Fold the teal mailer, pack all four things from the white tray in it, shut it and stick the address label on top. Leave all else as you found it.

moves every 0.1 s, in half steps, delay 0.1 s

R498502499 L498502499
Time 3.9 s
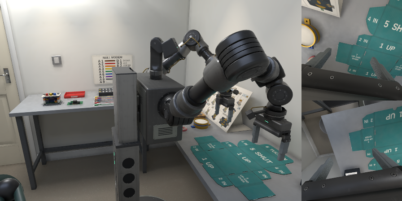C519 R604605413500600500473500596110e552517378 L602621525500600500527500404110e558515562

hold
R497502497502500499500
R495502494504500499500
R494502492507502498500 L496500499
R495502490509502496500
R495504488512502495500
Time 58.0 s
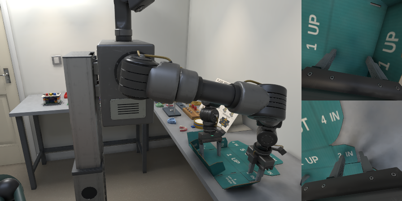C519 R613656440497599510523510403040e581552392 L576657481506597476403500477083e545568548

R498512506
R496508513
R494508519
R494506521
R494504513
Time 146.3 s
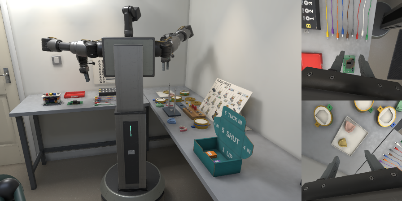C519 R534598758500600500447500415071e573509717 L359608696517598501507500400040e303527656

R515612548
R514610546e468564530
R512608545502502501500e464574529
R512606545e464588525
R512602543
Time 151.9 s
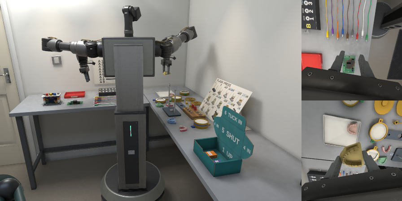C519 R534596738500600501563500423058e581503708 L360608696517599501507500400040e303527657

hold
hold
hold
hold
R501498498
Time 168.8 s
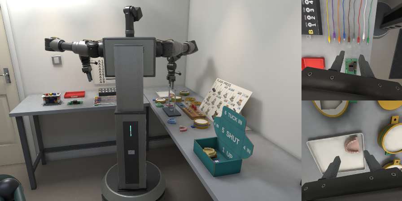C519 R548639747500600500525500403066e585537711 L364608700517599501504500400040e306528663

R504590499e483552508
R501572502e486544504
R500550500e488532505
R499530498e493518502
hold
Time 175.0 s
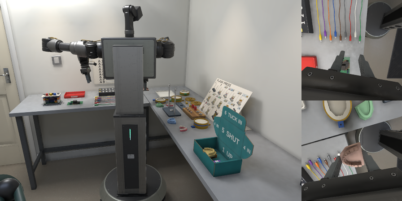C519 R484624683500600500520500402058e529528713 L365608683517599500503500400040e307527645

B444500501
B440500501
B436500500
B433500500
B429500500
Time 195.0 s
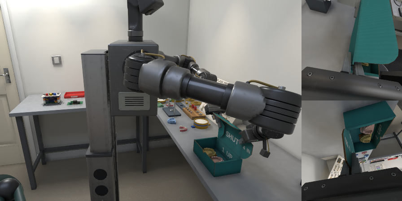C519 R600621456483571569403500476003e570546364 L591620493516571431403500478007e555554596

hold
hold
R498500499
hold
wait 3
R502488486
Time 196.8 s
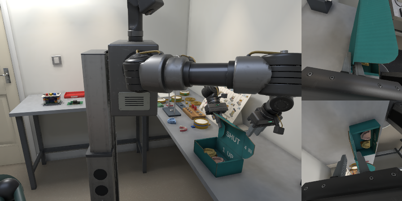C519 R607606445490590543403500476025e572526368 L591620493517571431403500476006e555554596

R532568476482500497500e524518553
R496576486490500497506e513530527
R457552492
R436520498504500499521
R440504514514500502500
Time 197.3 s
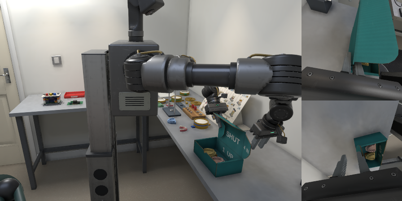C519 R606619441492593535403500476043e574529371 L591620493516571431403500478007e555554596

R450506529523500507509
R461510543533500509500
R464512552537498511500
R473510557538500511500
R483506558537500509484
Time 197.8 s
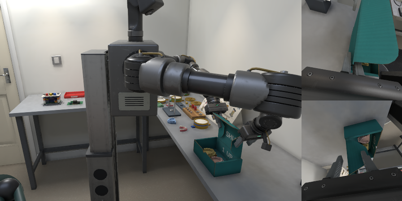C519 R597620452485580557403500475052e571540364 L591620493516571431403500477007e555554596

R498502549529500506500
R506500535518500503460
R507500521508500502460
R502500507504500501460
R501500502
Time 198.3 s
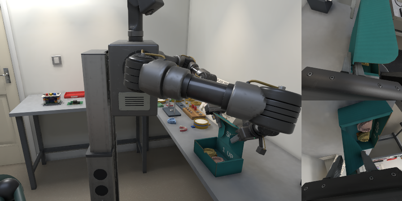C519 R598620460482571568403500475037e571546365 L591620493517571431403500476006e555554596

R504500499501502498463
hold
R498500501500500500525 L499500502500498500531
R494502500 L496500501500496500500
R492500498 L492500500
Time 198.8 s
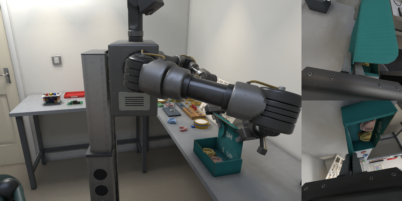C519 R599620460482571569403500475006e571546366 L590620493515571431402500478009e555554596

R489500495 L486502498500496500500
R489500487498502499524 L482500503502496501520
R492500469492502498500 L477500521508498500500
R498492449485500496500e500466492 L473492542514500502500
R504472437479500494500e499440489 L475470559521500506500
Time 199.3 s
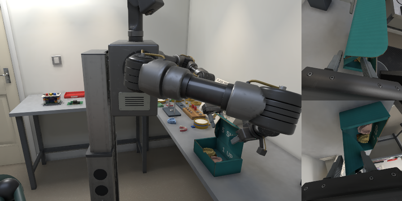C519 R597620455483573566403500476050e570545363 L587620496517573434403500476050e554554598

R519450426471500492500e501424496 L479450558525500507500
R541434416459500490500 L488438534526500505500
R555442426456490485540 L495434509521500506500
R551478467471470479500 L501432496521500506500
R543518504484450475500 L503442488523500507500e540420441
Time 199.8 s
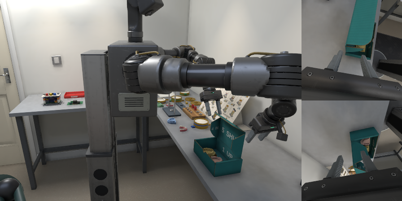C519 R607608438490591541405504468062e571524366 L584605505513586451403500475050e557534597

R539534522493438473500 L509456467529500506500
R539534522495438474500 L514474450535500510500
R540536520495438474500 L517480440540500512500
R533538524496436472500 L518484437535500508500
R514546537498430472500 L516492430520500504500
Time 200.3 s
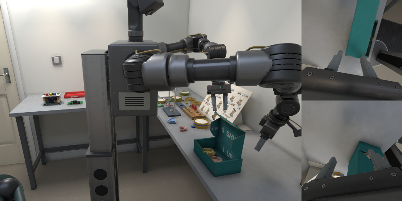C519 R617616443491594531434518427090e577523380 L588598495506597475403500475050e568518575

R498554551499424475500e522518581 L515502427
R490558557501422475500e519524578 L517506428500500500500
R492558558501420475500e516538573 L516508438
R491558552501420475500e513544568 L507506460
R490558549502432480500e511554563
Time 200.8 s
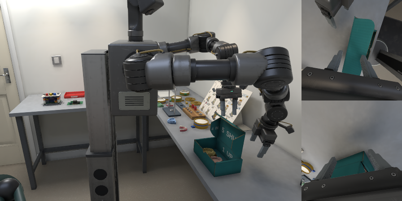C519 R617629456492596526499526403090e582527397 L592598479505598480403500475050e573516551

R483556551501462488500
R477556552 L497500503
R475554551501498498500
R478548539
R485528523
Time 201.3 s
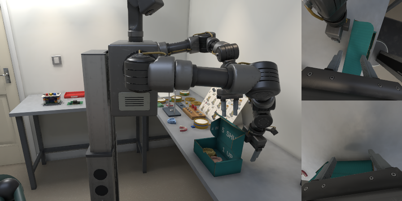C519 R613644469493597525524526406090e583540411 L592598478505598480403500475050e573516549

R494510507
hold
hold
hold
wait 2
L498500501
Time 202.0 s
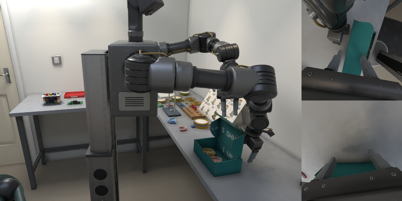C519 R612646470493597525524526406090e583541412 L593598478505598480403500475050e573516549

hold
hold
hold
L492532498
L488560497500500500497
L490564499e507540490
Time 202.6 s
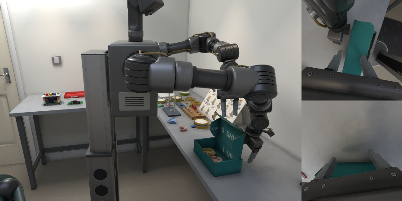C519 R612645470493597525524526406090e583541412 L592599478505598480403500475050e574517550

R496502499 L492546500501500498500e504524493
R485508496 L482528497503500490500e503514490
R473516492 L471518494505502483495e503512484
R463516489 L463512491507500477500
R461514491 L459514490507500477500
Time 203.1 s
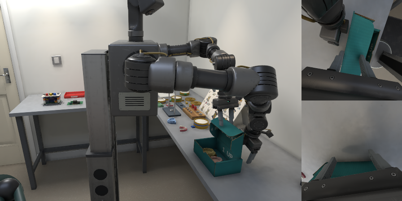C519 R609647469493597525524526406090e583542409 L588610477512597481403507476043e575523546

R463510489 L451526488507500475500
R467510491500502500500 L446538486508500473504
R477506493 L448548485506500481500
R485502496 L454552487503500490507
L465556490501500498500
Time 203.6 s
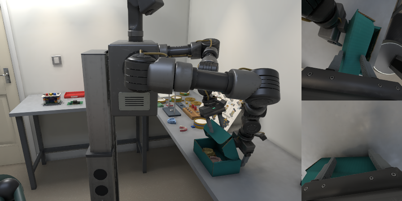C519 R602649467493597525523526406090e583543406 L577617474530594486406526476047e575526535

L474556495
L486550498
L494544500e501534504
R498502499 L494540498504500495500
L490536497504500487500
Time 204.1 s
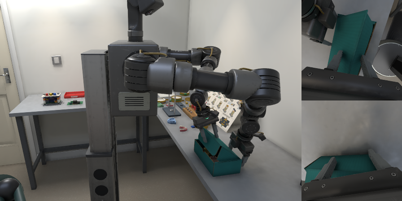C519 R602649467494597525523526406090e583543405 L572628473531594486407527476051e575535529

L488530497504500487500
L488524497502500494519
L487516496504496507500
L485514496506494514500
L483510495509492519500
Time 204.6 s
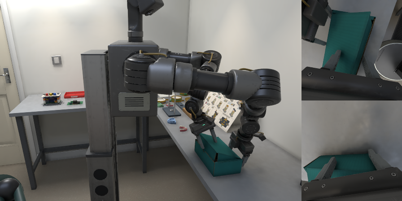C519 R602649467494597525523526406090e583543405 L569635472535593490408532476070e574540522

L481512494508494521500
L485512494503496524500
L488516497497500526500
L492518500492502527500
L494520500493504525500
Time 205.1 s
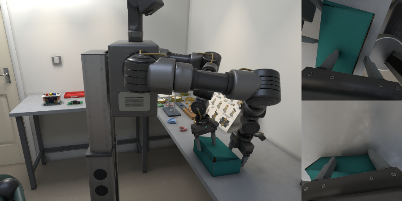C519 R602649467494597525523526406090e583543405 L567637471519598495405517474070e574542524

L494522500494502521500
L494520498496502515500
L490514499
L488514497498500506500
L488514497
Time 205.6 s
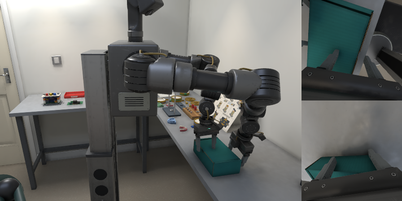C519 R601649467494597525523526406090e583543405 L566640471505599490403502475071e574546531

hold
hold
hold
R508488500 L488502499
R516472503 L486488498
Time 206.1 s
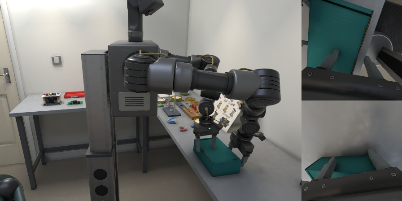C519 R602649467494597525523526406090e583543405 L566640471505599490403503475071e574546531

R518444503 L490464497e503472505
R508424500500500500460 L495440503499500502470e505448510
R503422482500500500460 L493424523
R497436462500498500460 L490422547500500500465
R496446449500500500460 L499446560494502498500
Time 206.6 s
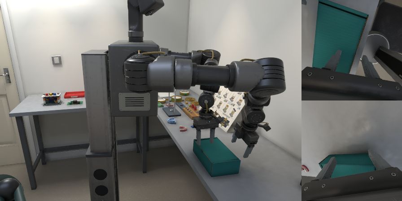C519 R605635467494597525523526406086e583533403 L564630473503599490403500476051e575537533

R500450448502504499468 L513476564486502498500
R521464450512522493500e485484423 L520494566482502497500
R542478450525542484500e475514399 L524496569480504496500
R552488444533554480500e466532382 L528494583477506493500
R552490442535556479500 L528492589475504493500
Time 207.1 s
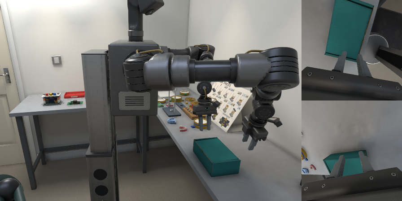C519 R610624453506593536508535407040e577529377 L568622491505597476402500478030e572535568

R556484443535558479500 L521492564483502495500
R555486445535558479500 L506500529
R557484441535556479500
R557490433535556479500
R559508432538558478500e458566452
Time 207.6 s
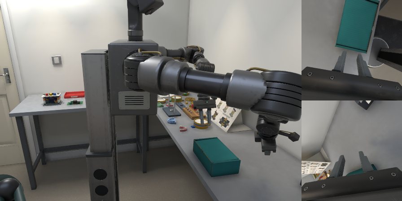C519 R625620439544575549474563427040e564540353 L572620502507594467402500480030e565537583

R558528436538560478500
R559540434538562478500
R557542431538562476500
R557542427536562475500
R552540430534558476500
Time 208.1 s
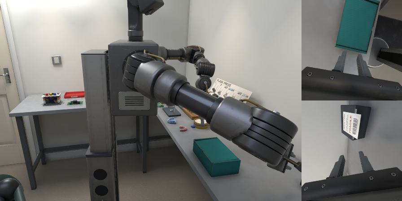C519 R639626423576552539460585465040e556557348 L572620502507594467402500480030e566537583

R532528453523540484500
hold
hold
L496500501
hold
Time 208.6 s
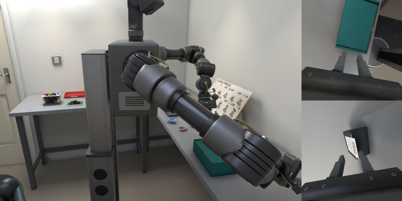C519 R646631413590537522464593491040e553570351 L572620502507594467402500480030e566537583

hold
hold
R497502503 L499502498
hold
R498500501
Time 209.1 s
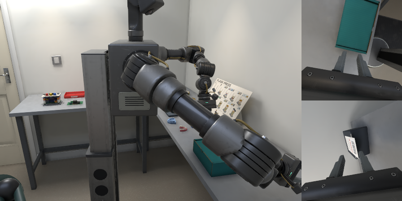C519 R646632414590537522464593491040e553570352 L572620501507594467402500480030e566537583

hold
hold
R529524506500500500492e525512536
R557542512502502501490e538526563
R558540515e535526564
R535522508
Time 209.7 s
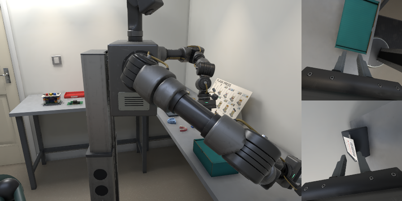C519 R654637415590537522464593492030e558573359 L572620501507594467402500479030e566537583

R513508504
hold
hold
R498500499500500500470
hold
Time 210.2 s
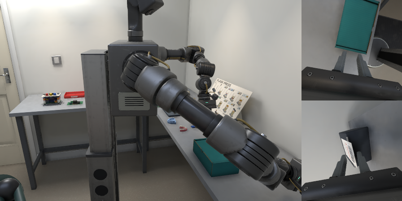C519 R657639416590537522463593492030e559574361 L572620501507594467402500480030e566537583

R498500499
hold
hold
hold
hold
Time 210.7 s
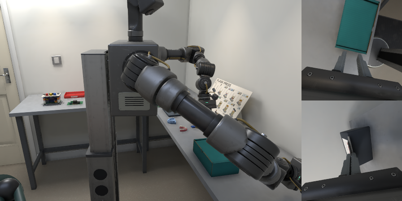C519 R658637416591536522464593492000e559574362 L572620501507594467402500480030e566537583

hold
hold
hold
R494510498
R488502497
R481488494
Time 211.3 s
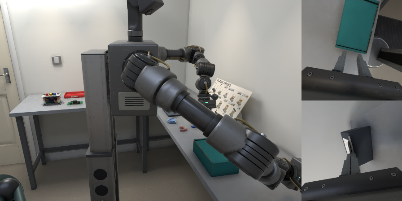C519 R658637416591536522465593492000e559574361 L572620501507594467402500480030e566537583

R465462492
R455436489
R459432490
R469440493
R476446495e496466478
